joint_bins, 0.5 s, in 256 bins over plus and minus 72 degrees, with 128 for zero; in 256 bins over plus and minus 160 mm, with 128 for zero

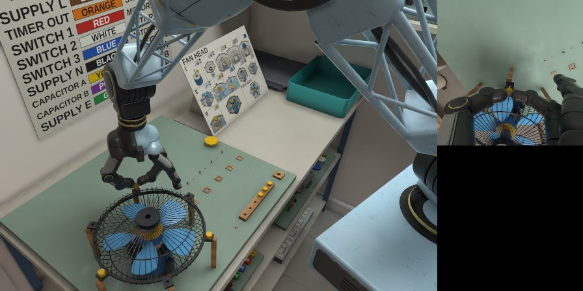R joints -66 42 -44 109 48 45 98, 589 369 160, 2 9 -100, -23 -97 -9, 6, tips 0 -17 159, 30 95 176, 0 12 160, -30 95 176. Torso joints 597. Base. Camera 0 584 763, 61 -49 -63, -61 -79 2

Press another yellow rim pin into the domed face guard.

129 129 129 128 129 127 127 0 128 128 128 128 128 128 128 128 128 128 128 128 128 128 128 128
